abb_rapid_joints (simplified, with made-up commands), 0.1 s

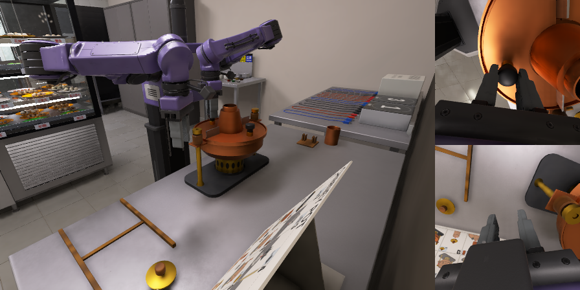R joints 129 77 56 118 -46 -110 -134, 430 -341 221, 0 0 -100, -45 89 0, 32. L joints 112 4 82 108 81 92 137, 311 -92 215, 1 0 -100, 89 -45 1, 29. Torso joints 724. Base. Camera 873 -686 455, -61 67 -41, 75 67 -2
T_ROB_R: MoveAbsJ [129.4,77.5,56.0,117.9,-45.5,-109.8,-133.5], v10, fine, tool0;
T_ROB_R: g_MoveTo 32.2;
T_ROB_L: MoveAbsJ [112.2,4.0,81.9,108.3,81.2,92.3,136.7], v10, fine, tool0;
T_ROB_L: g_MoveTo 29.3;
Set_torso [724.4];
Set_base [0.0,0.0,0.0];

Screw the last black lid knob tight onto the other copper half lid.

T_ROB_L: MoveAbsJ [112.9,4.0,81.4,108.3,82.3,91.4,121.3], v30, fine, tool0;
T_ROB_L: g_MoveTo 20.2;
Set_base [-0.1,0.0,0.0];
